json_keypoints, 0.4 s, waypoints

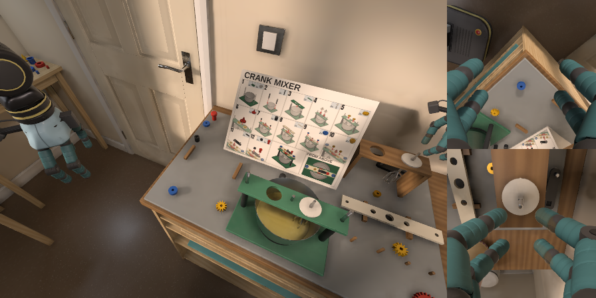R 500 -573 1064, 0 0 -100, 91 -42 0, 27, tips 18 -22 131, 19 21 131, -19 21 131, -19 -21 131. L 415 329 1123, 0 0 -100, 94 34 0, 73, tips 19 45 131, 19 -45 131, -19 -45 131, -19 44 131. Base. Head 0 50. Camera 131 0 1501, 64 0 -77, 0 -100 0
{"right": {"points": [499.1, -573.2, 1184.5, 478.5, -563.3, 1064.4, 520.8, -583.1, 1064.6], "thumb": [18.4, -21.5, 131.4], "index": [18.6, 21.4, 130.8], "middle": [-18.6, 21.3, 130.8], "ring": [-18.6, -21.3, 131.1]}, "left": {"points": [415.2, 328.3, 1242.5, 459.1, 344.4, 1122.6, 371.5, 312.8, 1122.4], "thumb": [18.6, 44.6, 130.8], "index": [18.6, -44.7, 131.1], "middle": [-18.6, -44.7, 131.2], "ring": [-18.6, 44.4, 131.0]}, "base": [0.0, 0.0, 0.000], "head": [0.002, 0.873]}

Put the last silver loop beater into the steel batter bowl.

{"right": {"points": [498.8, -572.9, 1170.2, 478.3, -562.9, 1050.1, 520.5, -582.7, 1050.3], "thumb": [18.4, -21.2, 130.5], "index": [18.6, 21.7, 130.9], "middle": [-18.6, 21.8, 130.6], "ring": [-18.6, -21.8, 130.8]}, "left": {"points": [415.2, 328.4, 1242.5, 459.4, 344.6, 1122.6, 371.3, 312.8, 1122.4], "thumb": [18.6, 45.2, 130.7], "index": [18.6, -45.6, 131.0], "middle": [-18.6, -45.6, 131.1], "ring": [-18.6, 45.2, 130.9]}, "base": [0.1, 0.0, 0.000]}
